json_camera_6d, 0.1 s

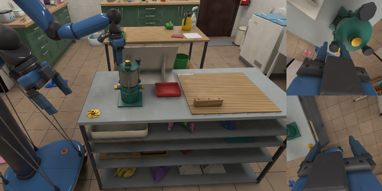R -278 16 580, 44 75 49, -11 59 -80, 94. L -141 -202 981, 1 81 59, 47 52 -72, 43. Base. Camera 682, -1 -80 -59
{"right": {"position": [-0.278, 0.016, 0.580], "rotation": [0.890, -0.295, -0.347, -0.114, 0.593, -0.797], "gripper": 0.094}, "left": {"position": [-0.141, -0.202, 0.981], "rotation": [0.883, -0.280, 0.377, 0.469, 0.517, -0.716], "gripper": 0.043}, "base": [0.000, 0.000, 0.000]}

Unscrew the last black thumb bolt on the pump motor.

{"right": {"position": [-0.278, 0.015, 0.580], "rotation": [0.890, -0.295, -0.347, -0.114, 0.593, -0.797], "gripper": 0.094}, "left": {"position": [-0.142, -0.201, 0.981], "rotation": [1.000, -0.012, 0.008, 0.013, 0.590, -0.807], "gripper": 0.043}, "base": [0.000, 0.000, 0.000]}
